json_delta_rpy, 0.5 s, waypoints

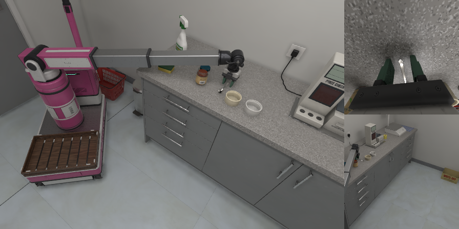R 291 1184 12, 0 0 -100, 71 71 0, 40. Camera 1193 615 796, -64 16 -75, 17 98 7

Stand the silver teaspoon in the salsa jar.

{"arm": {"position": {"x": 0.1, "y": -0.2, "z": 0.0}, "rotation": {"roll": -0.1, "pitch": 0.0, "yaw": -0.5}, "grip": 0.00}}
